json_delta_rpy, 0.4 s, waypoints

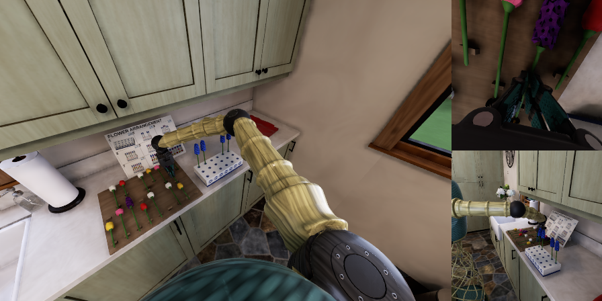R 867 -94 35, -13 -2 -99, 13 -99 0, 8. Base. Camera 123 -46 772, 65 -41 -64, -53 -85 0

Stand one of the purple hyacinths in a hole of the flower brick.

{"arm": {"position": {"x": -0.2, "y": 0.0, "z": 3.8}, "rotation": {"roll": -0.2, "pitch": -0.4, "yaw": 0.0}, "grip": 0.00}, "base": {"forward": 0.1, "left": 0.0, "turn_left": 0.0}}
